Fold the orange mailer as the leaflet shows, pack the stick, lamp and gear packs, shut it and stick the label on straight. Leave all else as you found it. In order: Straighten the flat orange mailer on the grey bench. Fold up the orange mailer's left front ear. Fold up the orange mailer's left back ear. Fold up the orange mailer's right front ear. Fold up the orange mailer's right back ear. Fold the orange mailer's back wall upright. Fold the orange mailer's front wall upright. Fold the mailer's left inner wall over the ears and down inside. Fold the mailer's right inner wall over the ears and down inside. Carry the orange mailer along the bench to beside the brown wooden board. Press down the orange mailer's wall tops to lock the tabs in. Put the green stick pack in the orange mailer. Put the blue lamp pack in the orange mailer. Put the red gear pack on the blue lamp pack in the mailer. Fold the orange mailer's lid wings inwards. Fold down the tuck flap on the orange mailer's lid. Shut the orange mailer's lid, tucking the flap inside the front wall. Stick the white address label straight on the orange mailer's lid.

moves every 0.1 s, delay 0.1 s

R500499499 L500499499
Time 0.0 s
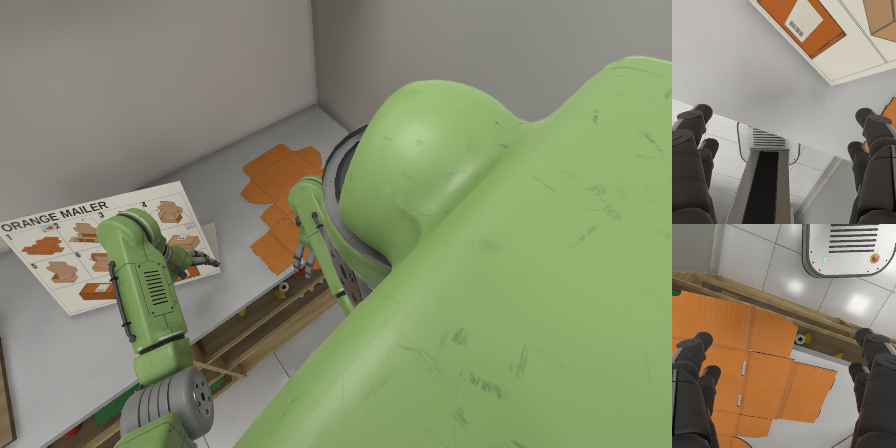C558 R488686341500600500448500414126t518426647i518574647m482574647r482426647e520636272 L408679315500600500552500586126t518574647i518426647m482426647r482574647e441630246 E441558

E509499
E532495
E564489
E597483
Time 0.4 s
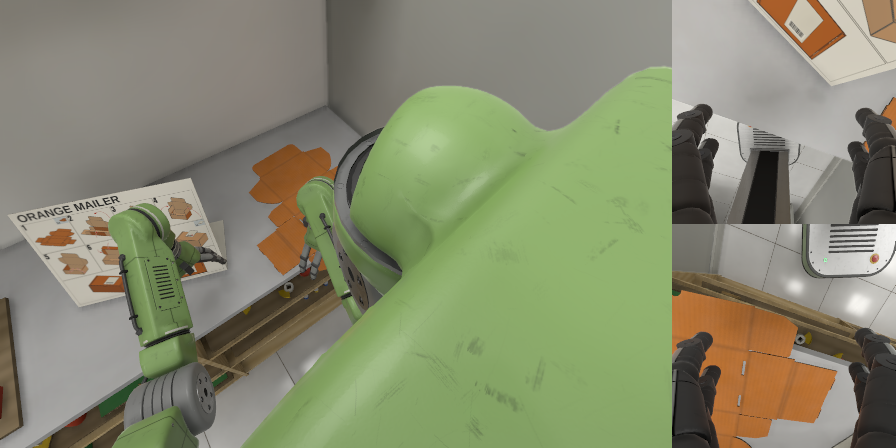C557 R501687342500600500439500421126t518426647i518574647m482574647r482426647e524636269 L418680325500600500561500579126t518574647i518426647m482426647r482574647e443630253 E447557

E623479
E637477
L500499498 E638477
E625479
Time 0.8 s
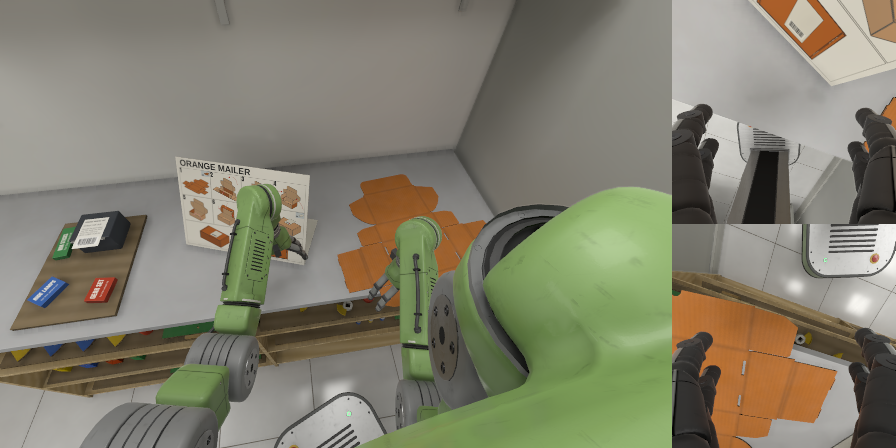C552 R551688328500600500409500458126t518426647i518574647m482574647r482426647e539637253 L470681352500600500591500542126t518574647i518426647m482426647r482574647e459631277 E475552

E600484
E564490
hold
hold
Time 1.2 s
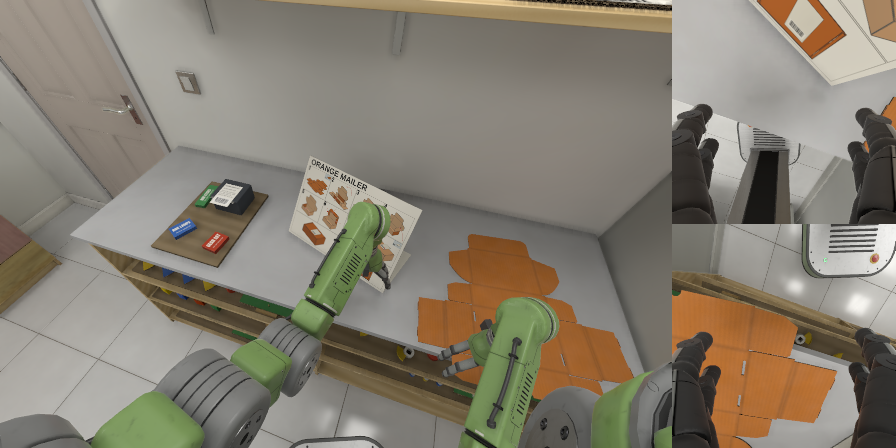C548 R587689298500600500400500499126t518426647i518574647m482574647r482426647e544639235 L523682353500600500600500501126t518574647i518426647m482426647r482574647e481633289 E499548

hold
hold
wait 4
Re500506500
Re500511501
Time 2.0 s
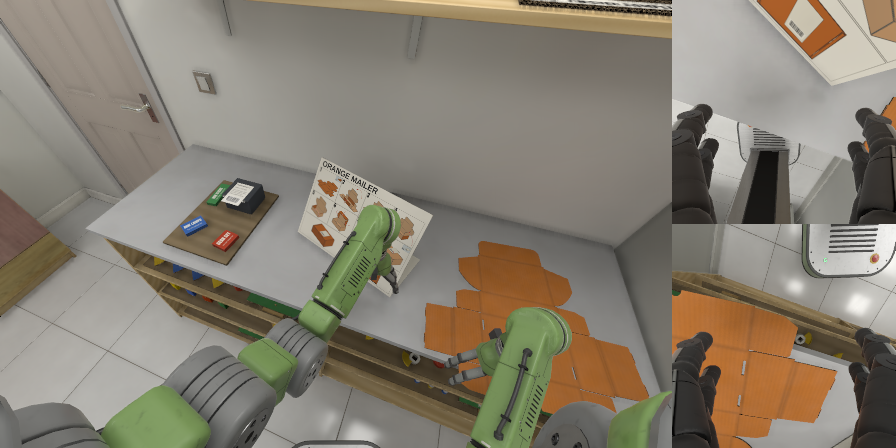C548 R588689297500600500400500501126t518426647i518574647m482574647r482426647e544639234 L524682353500600500600500499126t518574647i518426647m482426647r482574647e482633289 E500548

Re501513502 Le500500500
hold
hold
hold
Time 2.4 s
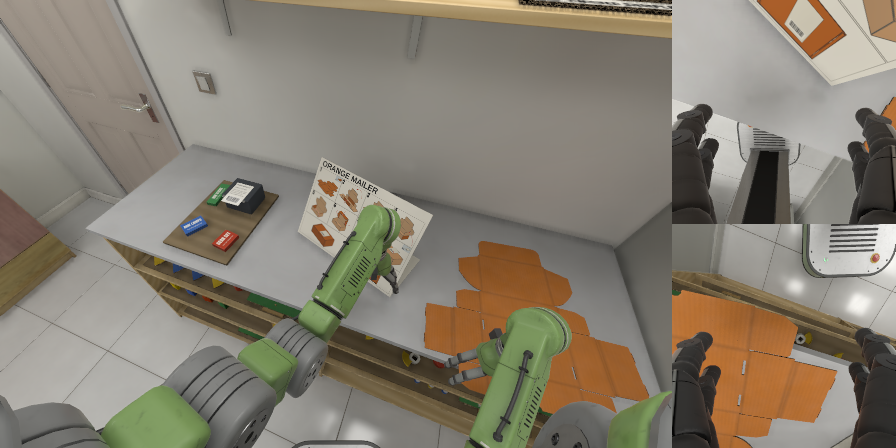C548 R588689297500600500400500501126t518426647i518574647m482574647r482426647e544642235 L524682353500600500600500499126t518574647i518426647m482426647r482574647e482633289 E500548

B498498498
B494490491
B487480482
B480470473
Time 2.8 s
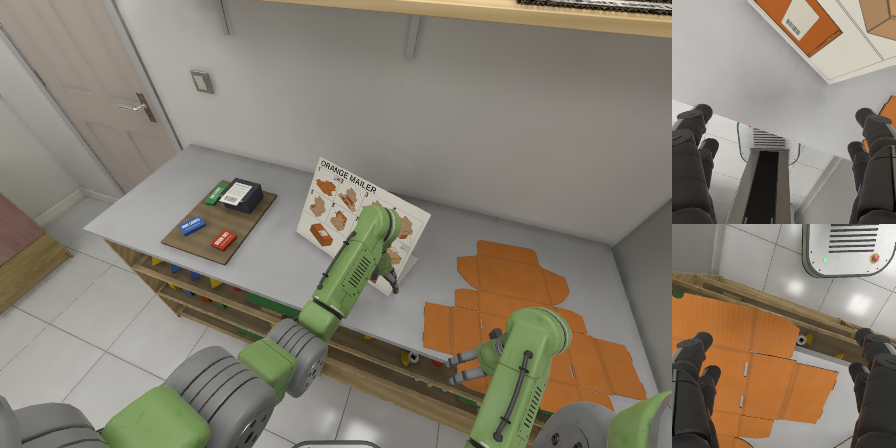C549 R589689296500600500400500501126t518426647i518574647m482574647r482426647e546642234 L525682352500600500600500499126t518574647i518426647m482426647r482574647e484633288 E500548

B474462465
B470455458
B466450453
B464448451
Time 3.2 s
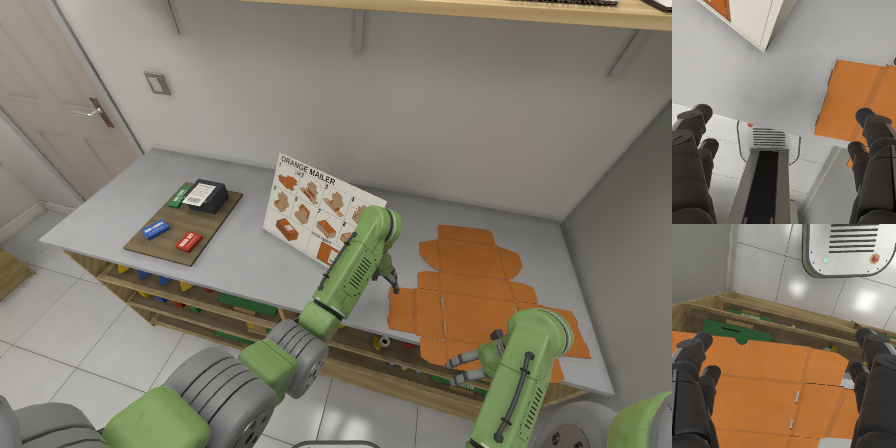C549 R588689296500600500400500501126t518426647i518574647m482574647r482426647e545642234 L525682352500600500600500499126t518574647i518426647m482426647r482574647e483633288 E500548

B464448452
R497499499 B466450453
B468454457
B472460462
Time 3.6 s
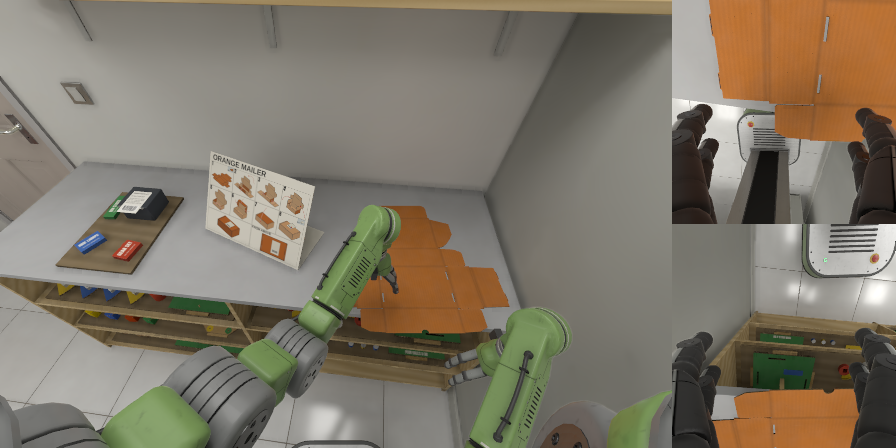C548 R587690297500600500400500501126t518426647i518574647m482574647r482426647e546642232 L524682353500600500600500499126t518574647i518426647m482426647r482574647e484633288 E500548

B478468469
B484476477
B491486488
hold
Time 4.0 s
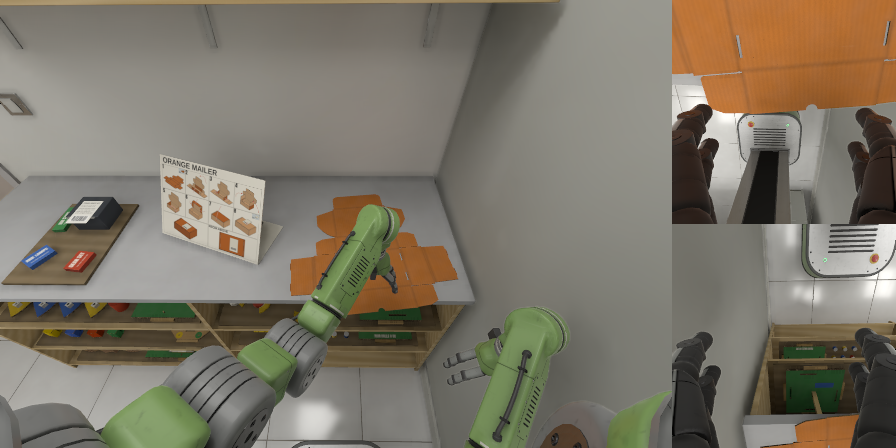C548 R586690298499600500400499501126t518426647i518574647m482574647r482426647e542642236 L523682354499600500600501499126t518574647i518426647m482426647r482574647e479633291 E500548

hold
hold
hold
hold
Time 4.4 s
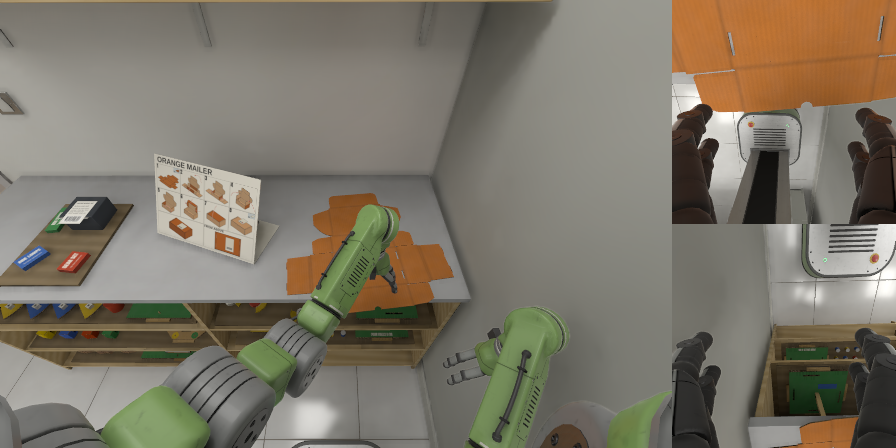C548 R587689297500600500400500501126t518426647i518574647m482574647r482426647e545642234 L524682353500600500600500499126t518574647i518426647m482426647r482574647e482633289 E500548

hold
hold
hold
hold
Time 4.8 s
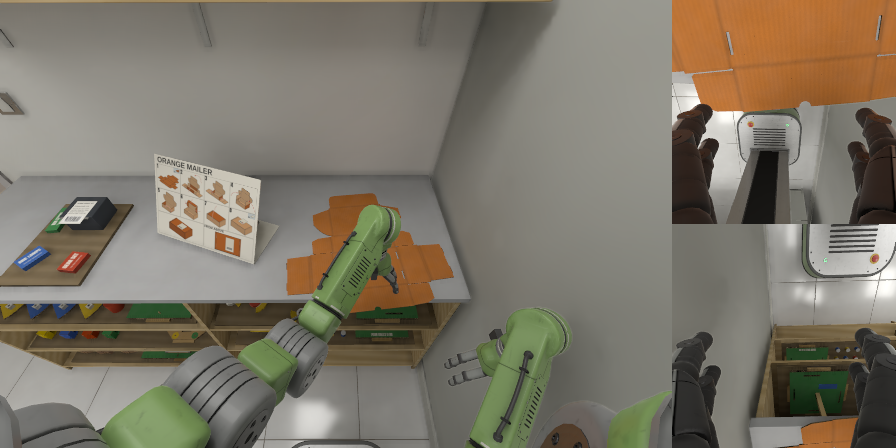C548 R587690297500600500400500501126t518426647i518574647m482574647r482426647e544642235 L524682353500600500600500499126t518574647i518426647m482426647r482574647e481633290 E500548

L497500500
R498499501t500504500i500496500m500496500r500504500 L496499503502500501500t500495500i500505500m500505500r500495500
R499500504501500500500t500510500i500490500m500490500r500510500 L492497510505500503500t500490500i500510500m500510500r500490500
R500500507t500511500i500489500m500489500r500511500 L486495519509500505500t500489500i500512500m500512500r500488500
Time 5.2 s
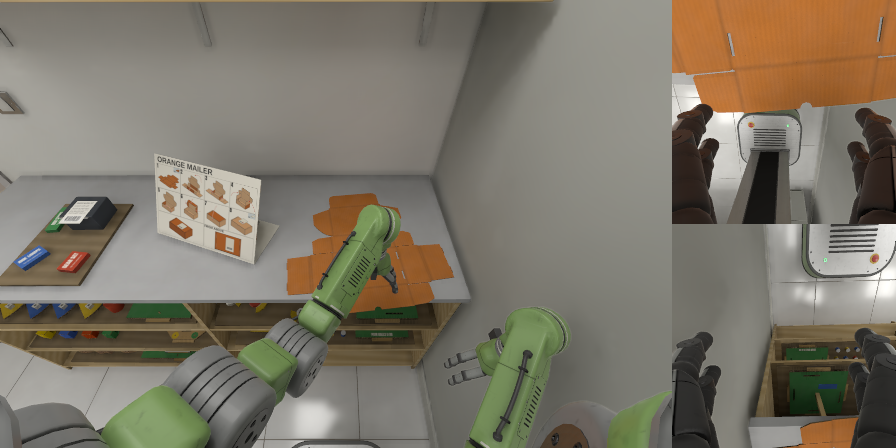C548 R588689297500600500400500501126t518429647i518571647m482571647r482429647e545642235 L524682354499600502600501499125t518571647i518430647m482430647r482570647e482633289 E500548

R499501508501500501500t500510500i500490500m500490500r500510500 L479495528513500508500t500491500i500511500m500511500r500489500
R498501509502500501500t500506500i500496500m500496500r500504500 L475494534516500509500t500493500i500511500m500511500r500489500
R498500511502499501500t500502500i500500499m500500499r500500499 L473489536517501510500t500495500i500511500m500511500r500489500
R498500513502499501500t500502501i500488501m500488501r500512501 L473486535517501510500t500495500i500511500m500511500r500489500
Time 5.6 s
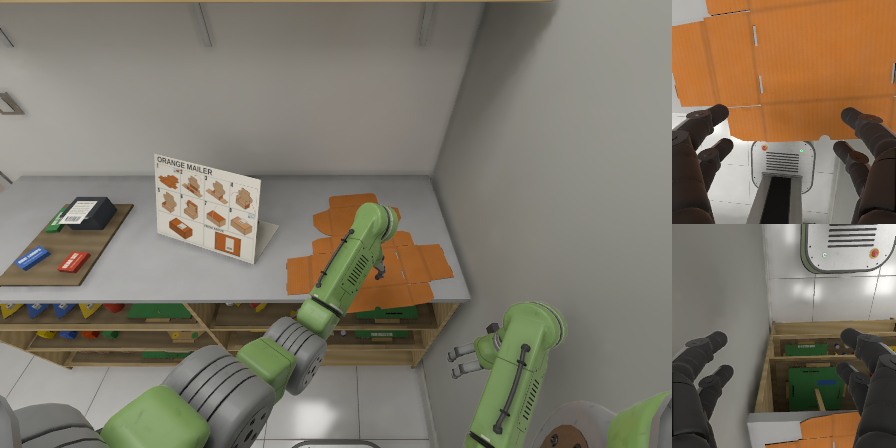C548 R587690301499600502400499501103t518441647i518560647m482560647r482440647e546643237 L515680366489598518599511500101t518559647i518443647m482443647r482557647e481632290 E500548

R498501515502500501500t500496500i500500499m500500499r500500499 L474484534517501510500t500493500i500511500m500511500r500489500
R498502517503500501500t500501500i500499500m500499500r500501500 L474482534517502511500t500492500i500511500m500511500r500489500
R498503518503500501500t500501499i500503499m500503499r500497499 L475479533517502511500t500491500i500505500m500505500r500495500
R498502518503499501500i500501500m500501500r500499500 L477476531517502511500t500491500i500505500m500505500r500495500
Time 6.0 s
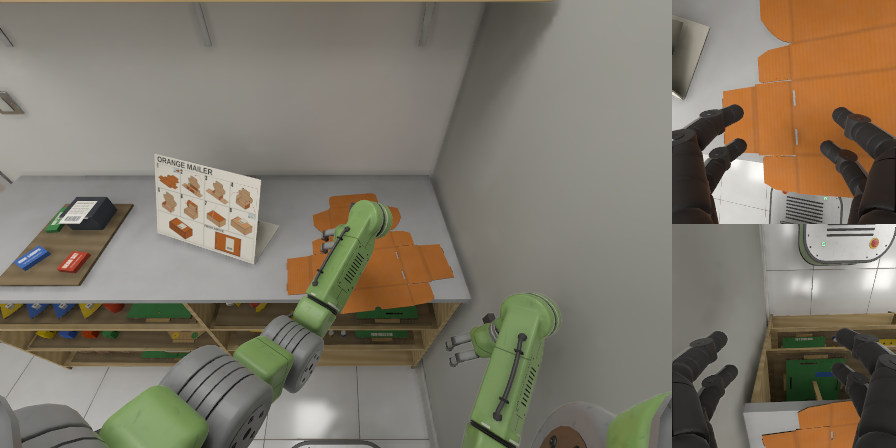C548 R587691308497600505400497500101t518440647i518557647m482557647r482443647e549643241 L504674382475587542596526503078t518551647i518456647m482456647r482544647e480632291 E500548

R498501519503499501500 L478474530517502511500t500491500i500504500m500504500r500496500
R498501519503500502500 L479472528517503511500t500502500
R498500519 L480470527516504511500t500489498i500521496m500521496r500479496
R498500519503500501500 L481469526516504511500t500496500i500501500m500501500r500499500
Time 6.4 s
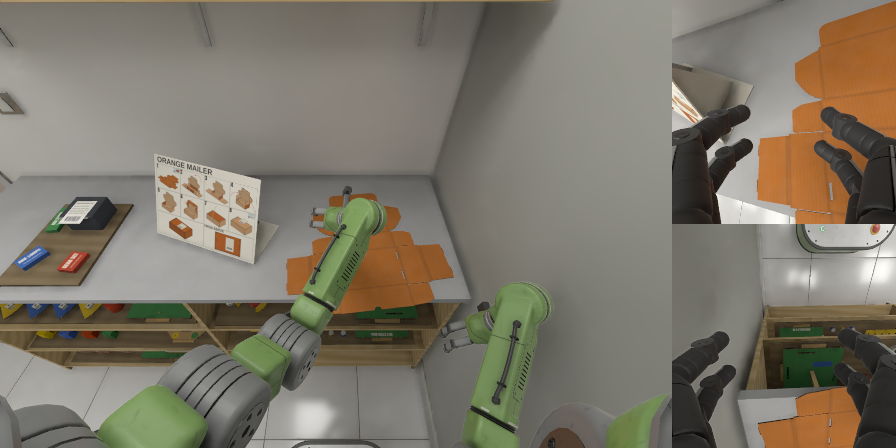C548 R586692317495600508400495499100t518442647i518558647m482558647r482442647e552644246 L495662397464570562591540508065t518542647i518461647m482461647r482539647e479632291 E500548

R497500520503499501500 L484468524515504512500t500497500
R498500519503499501500 L487467521515504512500
R498499519503500501500 L489466519515505512500
R497499519503500501500 L491466518514506512500
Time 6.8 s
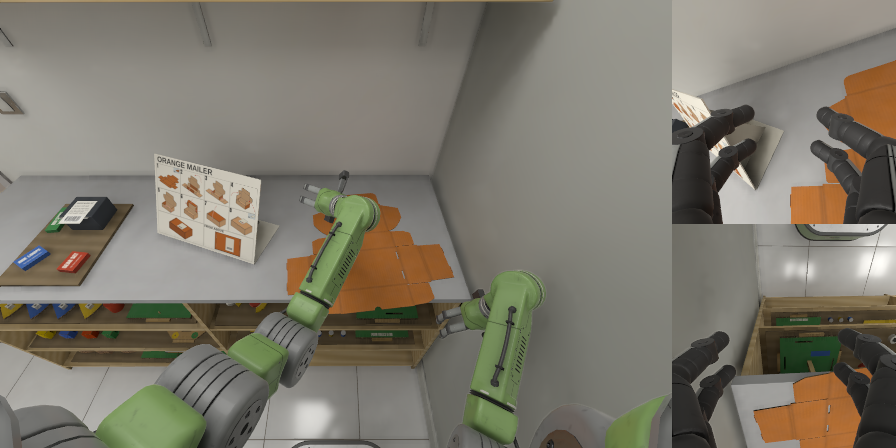C548 R586693326493599512400493498100t518442647i518558647m482558647r482442647e555643251 L488648408458547578584553513058t518538647i518464647m482464647r482536647e478632292 E500548

R497498520503500501500 L492465517514506512500
R498499520503500501500 L494465515514506512500
R498498520503499501500 L498466513513507513500
R497498520503499501500 L501466511513507513500
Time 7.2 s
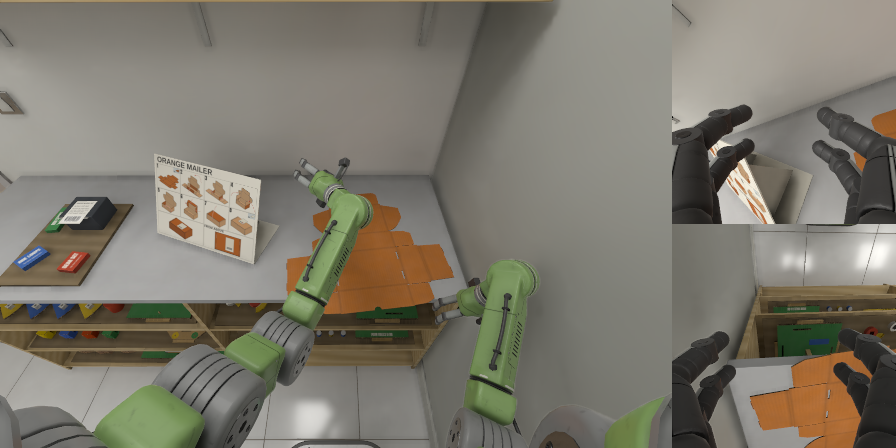C548 R585693337491598516400491497100t518442647i518558647m482558647r482442647e558643259 L485630418460519590573566518059t518538647i518463647m482463647r482537647e476632293 E500548

R497498519503500501500 L503467509512508513500
R497497519503500501500 L505469508511508514500
R497497519502500501500 L506470507511508514500
R497497520502500501500 L509472506510508514500
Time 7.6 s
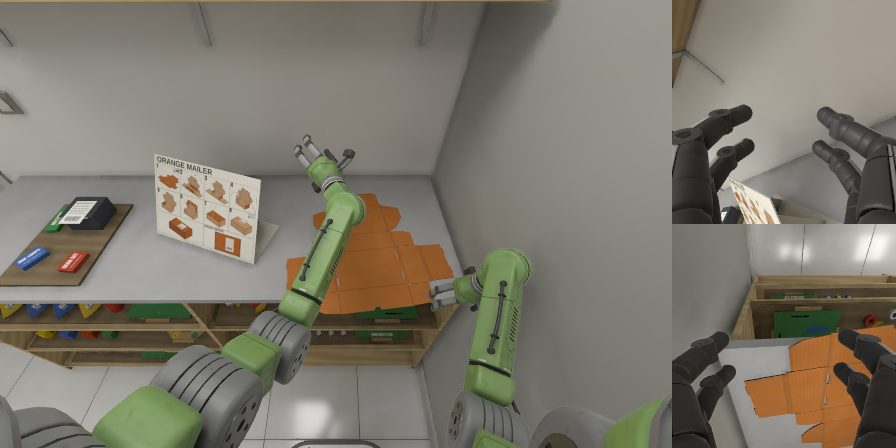C548 R584692346489598519401490496100t518442647i518558647m482558647r482442647e560642265 L488616422470496595561576523059t518538647i518463647m482463647r482537647e474632294 E500548

R497496520503500501500 L511474504509509514500
R497496519503500501500 L513477503509509515500
R497496519503499501500 L514480502508510515500
R497495520503499501500 L516482501507510515500
